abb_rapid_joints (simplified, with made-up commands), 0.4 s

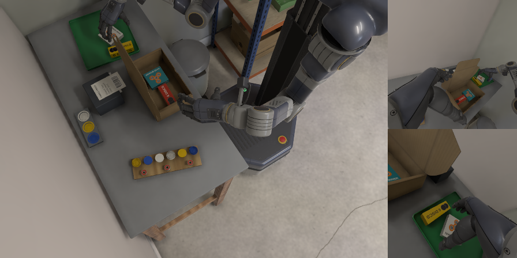R joints 29 28 26 76 23 -87 -68, 467 -454 877, 1 1 -100, 96 27 1, 92, tips 15 -7 125, 21 100 126, 4 100 125, -12 100 121, -28 99 105. L joints 0 15 12 119 57 -100 16, 399 59 1096, -21 -75 -62, -95 30 -4, 96, tips 15 12 123, 21 -106 124, 4 -106 125, -13 -107 122, -28 -104 102. Torso joints 664. Base. Camera 657 458 2026, -18 -31 -93, -85 53 -1
T_ROB_R: MoveAbsJ [28.8,27.6,26.1,75.5,23.5,-86.8,-68.0], v10, fine, tool0;
T_ROB_R: g_MoveTo 91.5;
T_ROB_R: Set_thumb [15.4,-6.7,124.6];
T_ROB_R: Set_index [21.2,99.9,125.6];
T_ROB_R: Set_middle [3.8,99.7,125.1];
T_ROB_R: Set_ring [-12.5,100.4,121.3];
T_ROB_R: Set_little [-27.7,99.2,105.1];
T_ROB_L: MoveAbsJ [0.4,14.5,11.7,118.8,57.1,-100.2,15.8], v10, fine, tool0;
T_ROB_L: g_MoveTo 96.0;
T_ROB_L: Set_thumb [15.0,12.0,123.1];
T_ROB_L: Set_index [21.1,-105.6,124.2];
T_ROB_L: Set_middle [4.0,-106.2,125.3];
T_ROB_L: Set_ring [-12.6,-106.9,121.5];
T_ROB_L: Set_little [-28.1,-104.4,102.2];
Set_torso [664.3];
Set_base [0.0,0.0,0.0];

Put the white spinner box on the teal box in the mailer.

T_ROB_R: MoveAbsJ [34.5,37.6,25.0,58.7,21.0,-83.0,-74.7], v200, fine, tool0;
T_ROB_R: g_MoveTo 91.2;
T_ROB_R: Set_thumb [15.4,-6.6,124.6];
T_ROB_R: Set_index [21.1,99.6,125.6];
T_ROB_R: Set_middle [3.8,99.9,125.8];
T_ROB_R: Set_ring [-12.4,100.6,121.2];
T_ROB_R: Set_little [-27.9,100.5,104.4];
T_ROB_L: MoveAbsJ [0.5,14.5,11.8,118.9,57.3,-100.3,15.7], v10, fine, tool0;
